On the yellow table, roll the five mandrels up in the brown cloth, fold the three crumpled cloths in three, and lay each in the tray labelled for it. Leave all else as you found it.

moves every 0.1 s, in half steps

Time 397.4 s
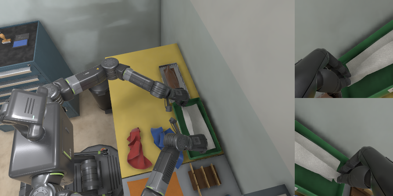C559 R548738321513599503597486522000t515540626i521553626m503549627r488547622l472549609e480689243 L535740379513599503403514479000t515460625i522448626m504449625r488453621l473452610e438702416

hold
hold
hold
hold
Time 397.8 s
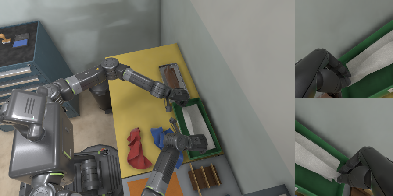C559 R548738321513599503597486522000t515540626i521553626m503549627r488547622l472549609e480689243 L535740379513599503403514479000t515460625i522448626m504449625r488453621l473452610e438702416

hold
hold
hold
hold
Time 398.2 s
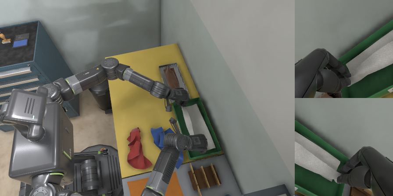C559 R548738321513599503597486522000t515540626i521553626m503549627r488547622l472549609e480689243 L535740379513599503403514479000t515460625i522448626m504449625r488453621l473452610e438702416

hold
hold
hold
hold
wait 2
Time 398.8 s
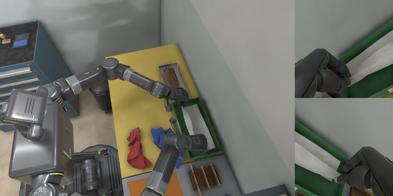C559 R548738321513599503597486522000t515540626i521553626m503549627r488547622l472549609e480689243 L535740379513599503403514479000t515460625i522448626m504449625r488453621l473452610e438702416

hold
hold
hold
hold
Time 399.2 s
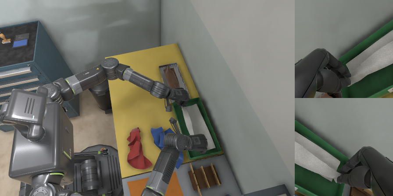C559 R548738321513599503597486522000t515540626i521553626m503549627r488547622l472549609e480689243 L535740379513599503403514479000t515460625i522448626m504449625r488453621l473452610e438702416

hold
hold
hold
hold
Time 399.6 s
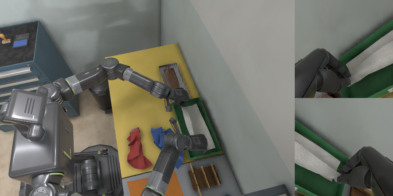C559 R548738321513599503597486522000t515540626i521553626m503549627r488547622l472549609e480689243 L535740379513599503403514479000t515460625i522448626m504449625r488453621l473452610e438702416

hold
hold
R500500500 L500500500
R504504501 L504504501
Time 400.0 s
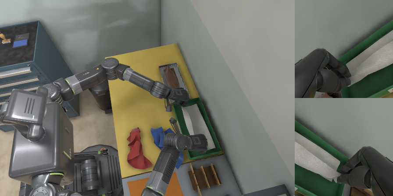C559 R548738321513599503597486522000t515540626i521553626m503549627r488547622l472549609e480689244 L535740379513599503403514479000t515460625i522448626m504449625r488453621l473452610e438702416

R508508503 L508506503e506498494
R511510503 L511508503e506500492
R514510503 L513508504e509500489
R517510503 L516512504
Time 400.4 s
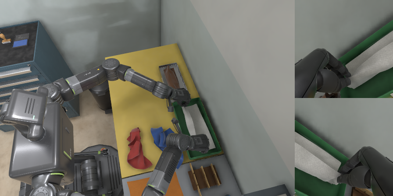C559 R551740322513599503597487522000t515540626i521553626m503549627r488547622l472549609e480690245 L538742380513599503403514479000t515460625i522448626m504449625r488453621l473452610e439702415

R520514503 L518514504
R523516506499500499500 L520514506
R523516506 L521512507
R524516507 L523512506
